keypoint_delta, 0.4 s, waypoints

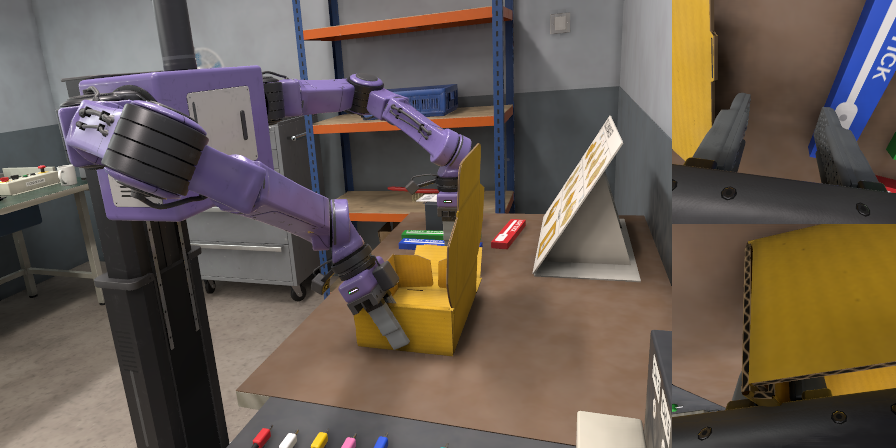R 63 418 800, 45 87 -19, 38 0 92, 14. L 229 405 1196, 0 100 0, 38 0 92, 55. Base. Camera 443, -3 27 96, 100 9 0

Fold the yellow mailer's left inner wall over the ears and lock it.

R501508498505498504501499495 L503495503478510450480477453 B500500500
